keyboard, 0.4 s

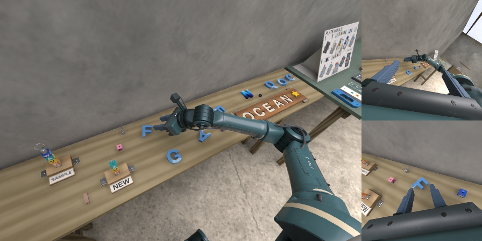R -37 545 429, -69 64 33, 42 0 91, 40. L -220 294 -2, 50 7 86, 81 -38 -44, 110. Base. Camera 632, 7 77 63, 100 -9 0

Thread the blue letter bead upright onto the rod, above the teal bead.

R> d28 f6 w40 e16
